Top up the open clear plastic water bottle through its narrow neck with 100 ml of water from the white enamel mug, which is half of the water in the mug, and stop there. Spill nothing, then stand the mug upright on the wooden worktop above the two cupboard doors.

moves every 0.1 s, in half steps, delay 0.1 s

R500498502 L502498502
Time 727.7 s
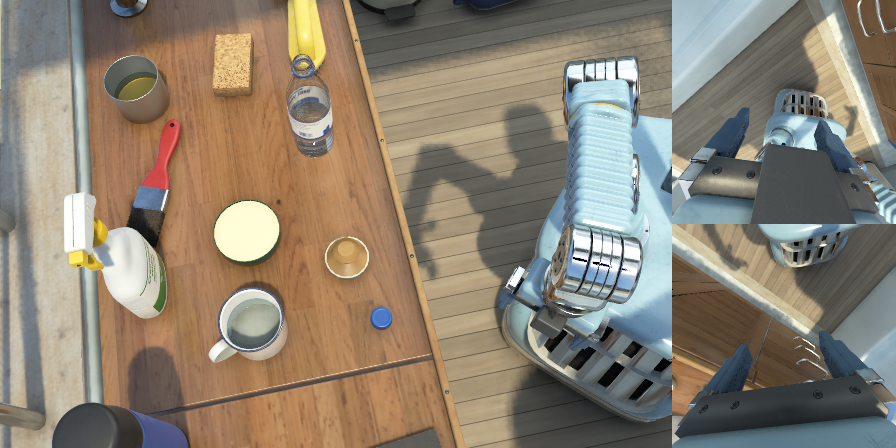C567 R559717304500600500583500444094e582688375 L644710248500600500417500556094e696688295

R498496502498496502500
R492494504496490504500
R484492504494482506500
R474492506492472508500 L500496500
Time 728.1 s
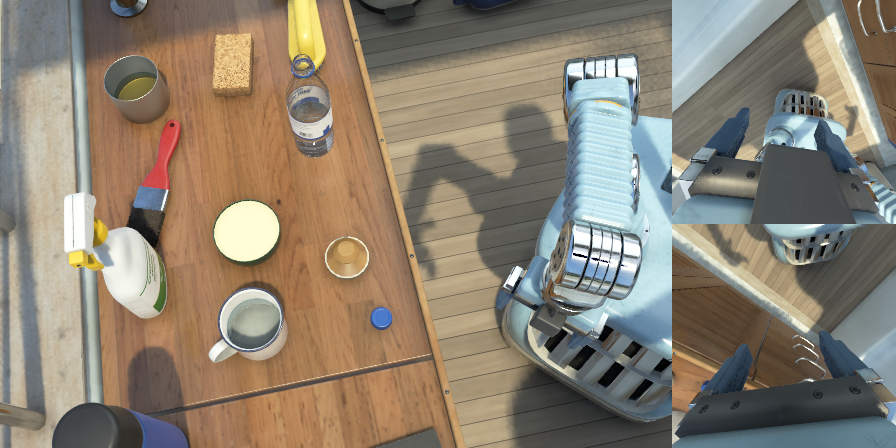C567 R558717305498600498585501448094e582688376 L644710248500600500417500556094e696688295

R464490507488462512500
R456486509486454516500
R452484509488450520500
R448484509490448524500
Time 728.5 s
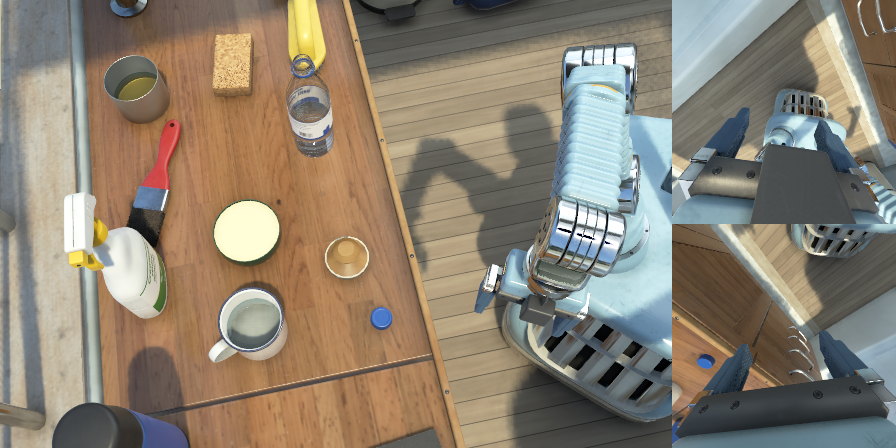C567 R550715306492599489596505473094e582688380 L644710248500600500417500556094e696688295

R448486511492448528500
R448484511494448530500
R450484511496450530500
R448484509500450532500
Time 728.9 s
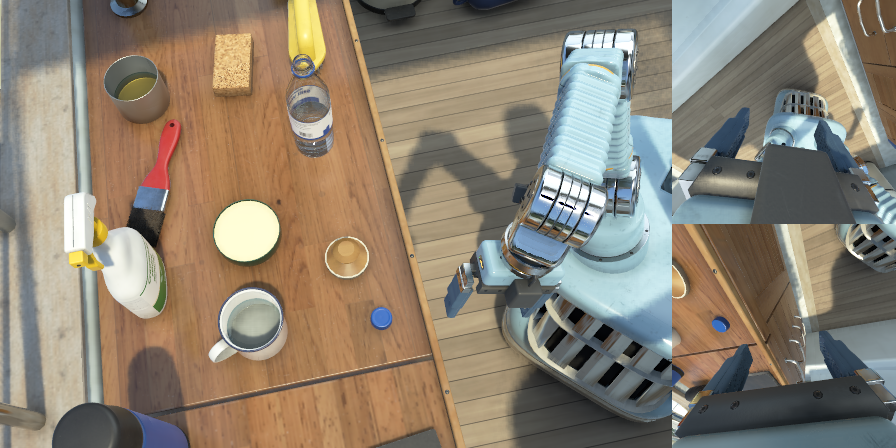C567 R540713308479595478597523509094e583688386 L644710248500600500417500556094e696688295

R448484509502450534500
R450484509503454536500
R450484511505456536500
R450484511509456538500
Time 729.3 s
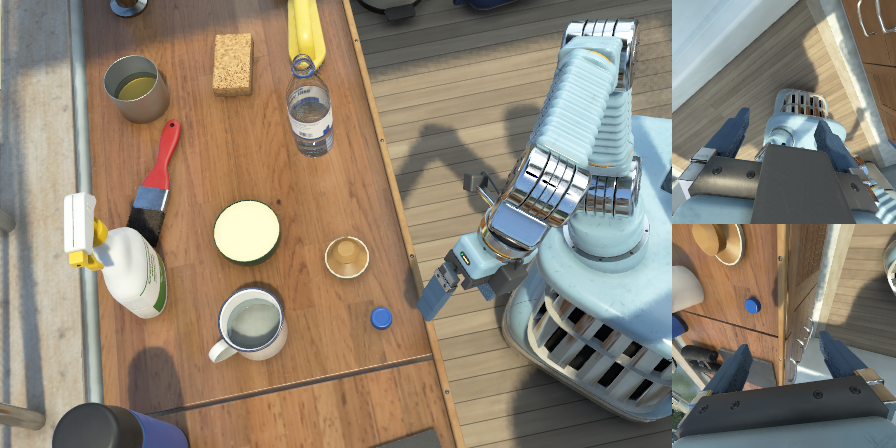C567 R529710309466589470581544540094e584688391 L643710248500600500417500556094e696688295

R448486509511456540500
R448484509513458540500
R450486509515460540500
R450486509519462542500
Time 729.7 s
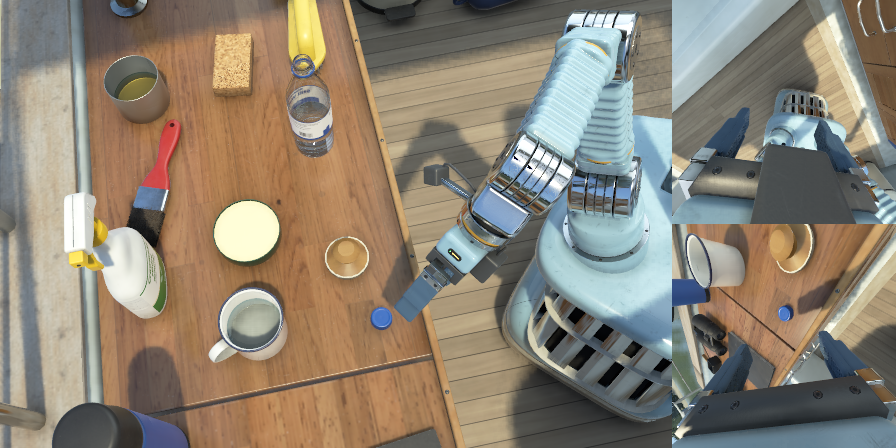C567 R518708311453581466551557565094e585689395 L643710248500600500417500556094e696688295

R450486509521464542500
R450486509523466540500
R450488507525468540500
R450488507527470542500
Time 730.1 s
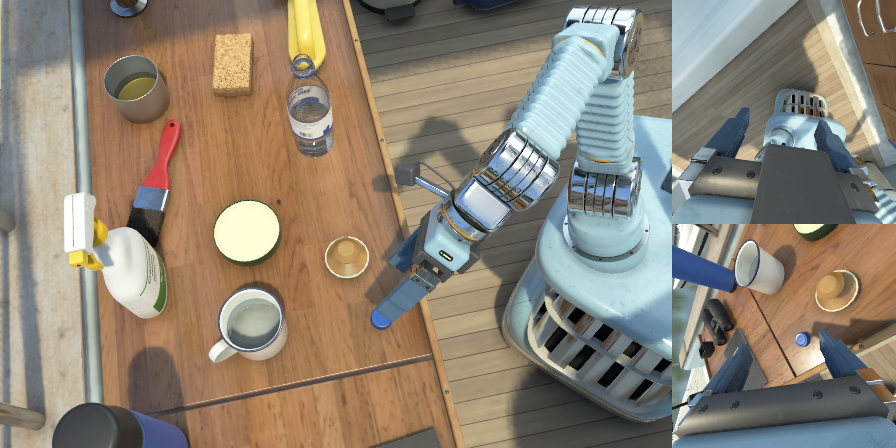C567 R509706313441572464519556580094e585689397 L643710248500600500417500556094e696688295

R450488507529472542500
R452490505531474542500
R452492503533476542500
R452494503535478541500
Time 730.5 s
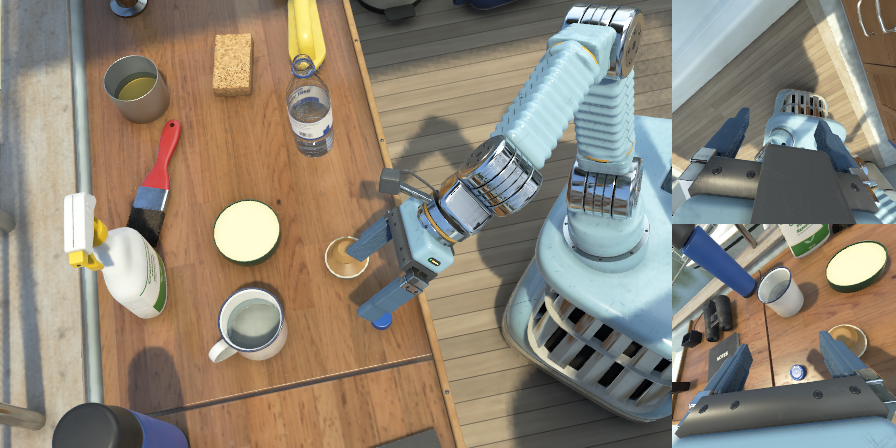C567 R497704314428559465484535592094e585689398 L643710248500600500417500556094e696688295

R456496501533480536500
R462498497532484532500
R474498498524490526500
R484498498516494518500
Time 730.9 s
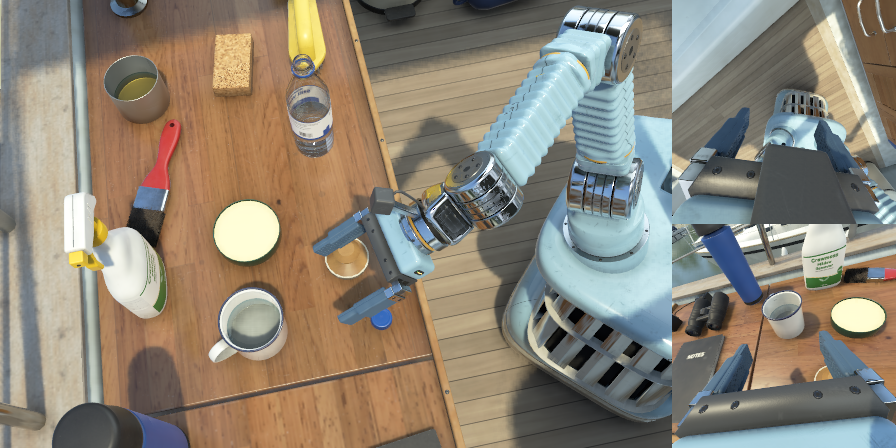C567 R488704314419549467466507594094e584689396 L643710248500600500417500556094e696688295

R492498500508496508500
hold
hold
hold
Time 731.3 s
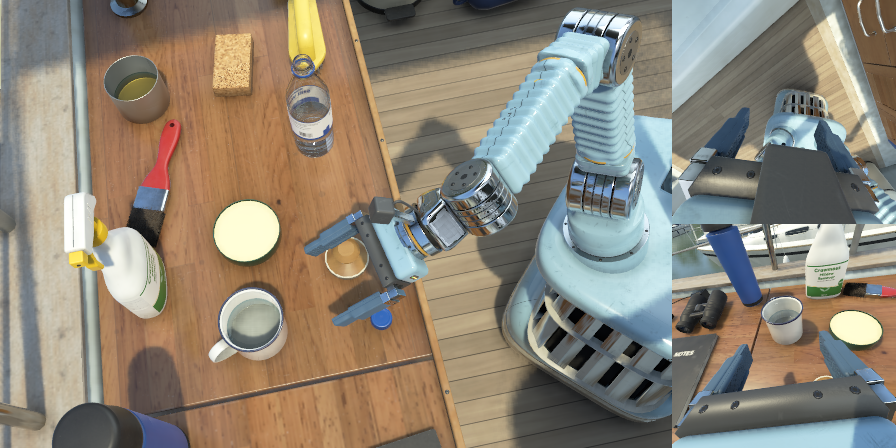C567 R487705313417546468464500593094e583689395 L643710248500600500417500556094e696688295

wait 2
R502494502
R504492502
hold
R502496500500500502500
hold
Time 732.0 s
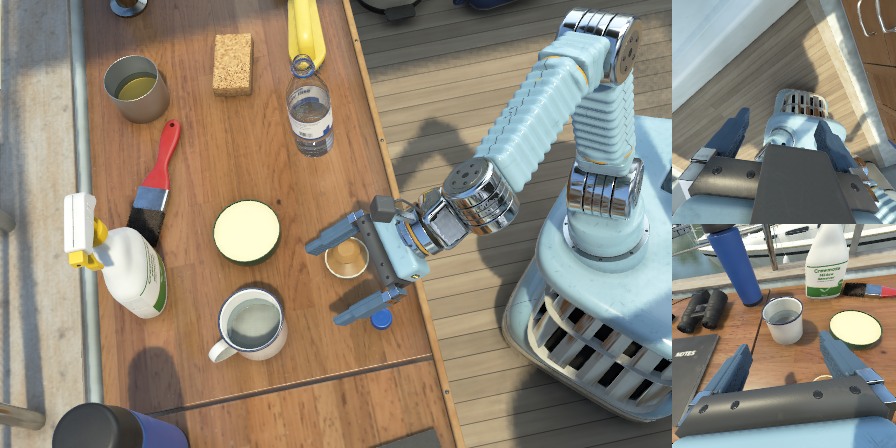C567 R487704313417546468464500593094e584689395 L643710248500600500417500556094e696688295

hold
R494502496500502500500
R486508490500506500500
R474518484500514500500
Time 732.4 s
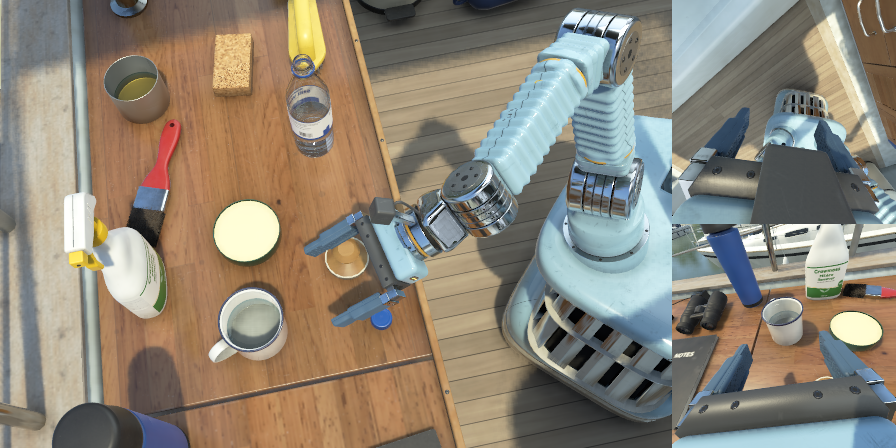C567 R486705313417545469465500594094e583689395 L643710248500600500417500556094e696688295

R468522484500524500500
R462526481500532500500
R458528481500536500500
R450536479500532500500
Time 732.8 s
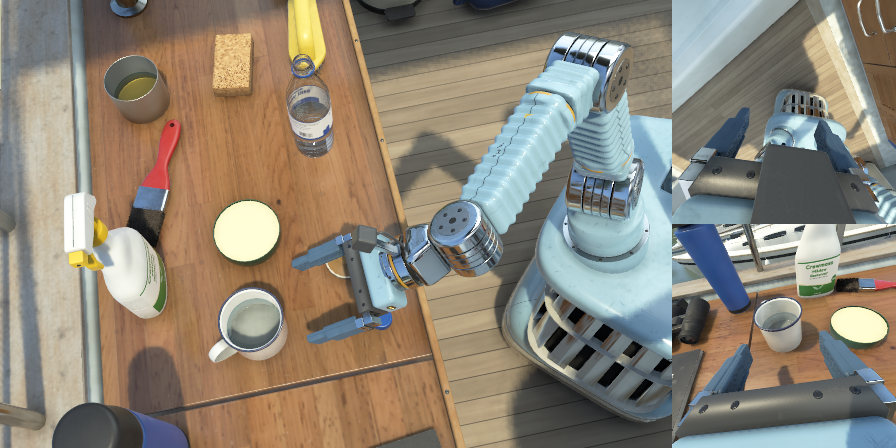C567 R479710309413546484482500598094e579690385 L643710248500600500417500556094e696688295

R442542477500524502500
R442542479500514502500
R444538485
R454526491
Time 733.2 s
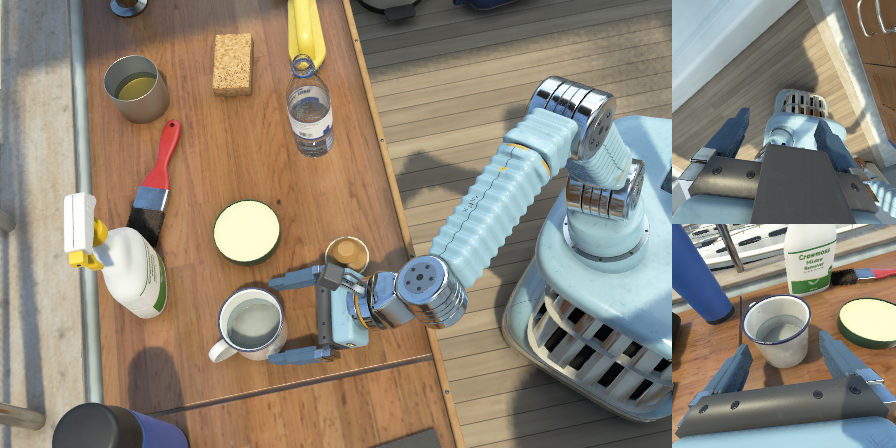C567 R469718305411546497496500600094e572693369 L643710248500600500417500556094e696688295

R462520495
R474514498 L502498502
R480510500
R490504500
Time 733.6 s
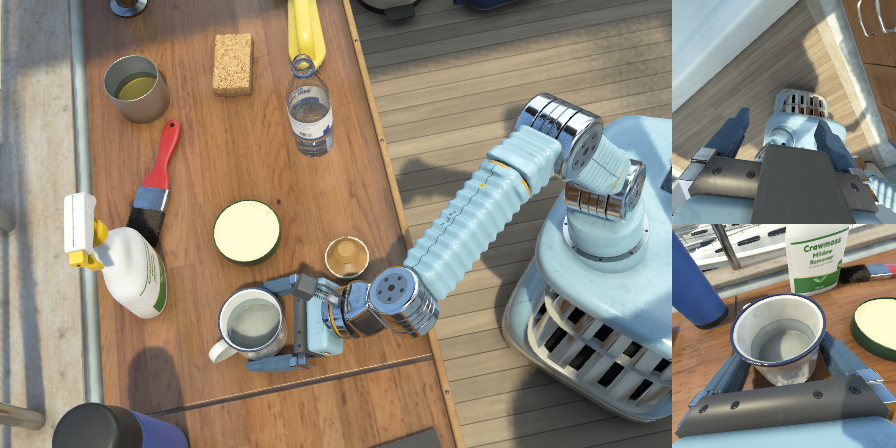C567 R460724304411546497497500600094e567697364 L643710248500600500417500556094e696688295

R496498500
hold
R502496502500500500460
R502496502500500500460
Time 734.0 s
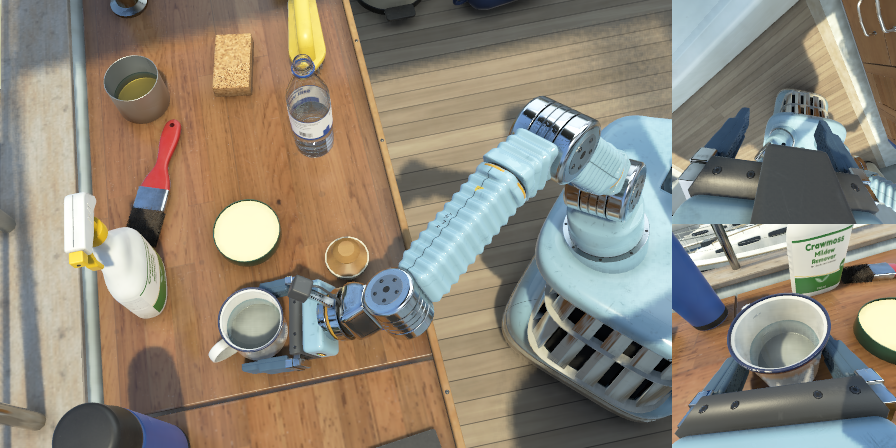C567 R459724303411545497496500600093e567697363 L643710248500600500417500556094e696688295

R502496500500500500460
R502496500500500500490
R502496500500500500490
R502496500500500500490
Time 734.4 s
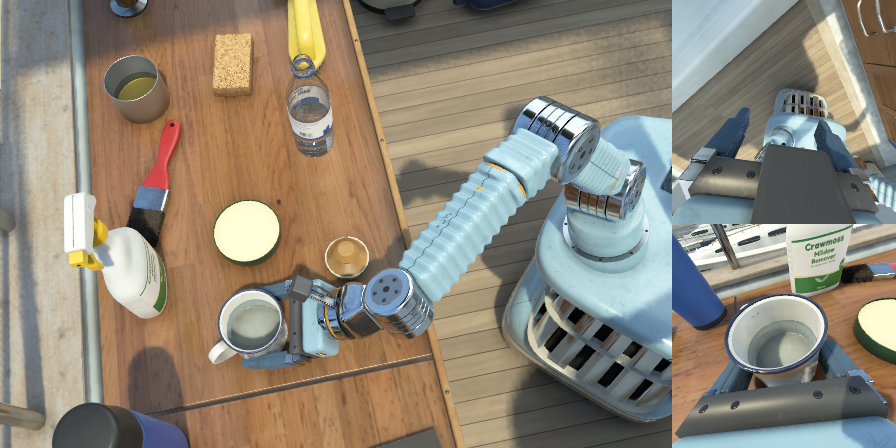C567 R459724303411546497496500600083e567697363 L643710248500600500417500556094e696688295

hold
hold
R502496502
hold
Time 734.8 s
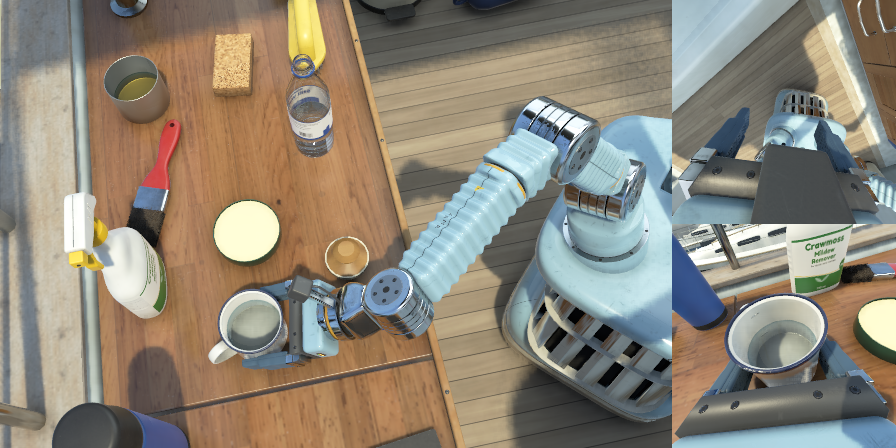C567 R459724303411546497497500600083e566697363 L643710248500600500417500556094e696688295

hold
R502494502
R502492502
R502482502
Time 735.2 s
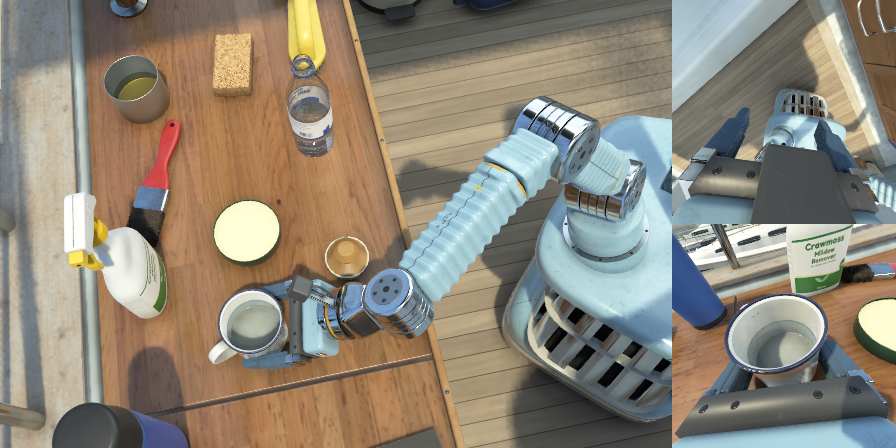C567 R459724303411546497496500600083e567697363 L643710248500600500417500556094e696688295

R504472502
R508456506
R512442512
R522428522
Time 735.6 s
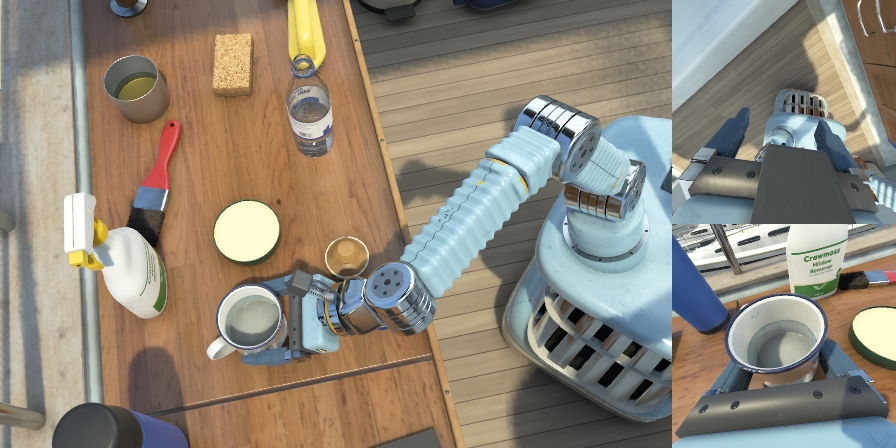C567 R459719304411546497497500600083e567697363 L643710248500600500417500556094e696688295

R530420534
R539416549500498500500
R545416559498498500500
R551420567496498500500
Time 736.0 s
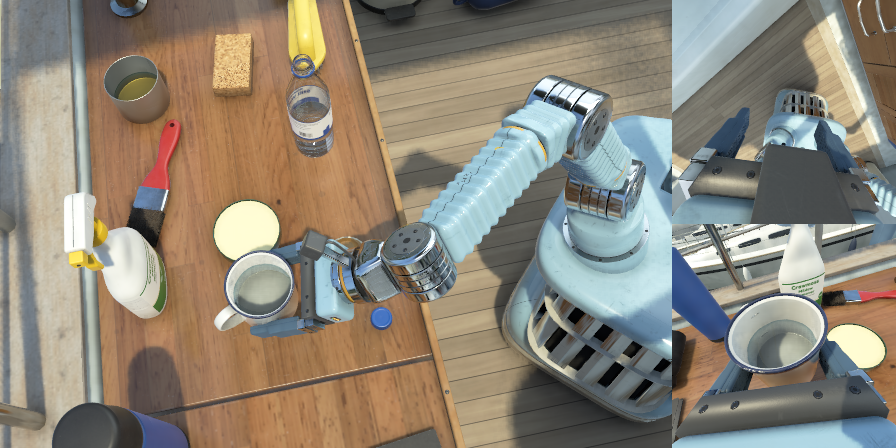C567 R465704312411546496496500600083e571694370 L643710248500600500417500556094e696688295

R555426573494498498500
R557430579490498494500
R555436581486498492500
R555442583482498490500
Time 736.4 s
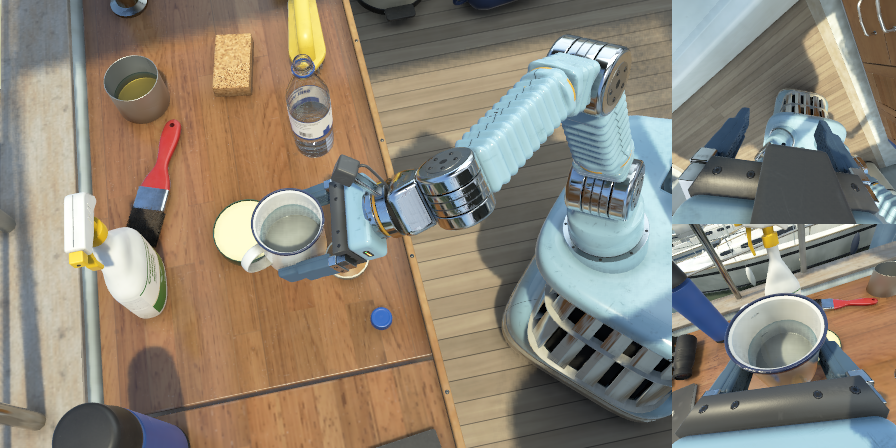C567 R476690327413548492494506600083e578690384 L643710248500600500417500556094e696688295

R553448585480498488500
R549452585476498488500
R541458583476498488500
R533464578476498488500
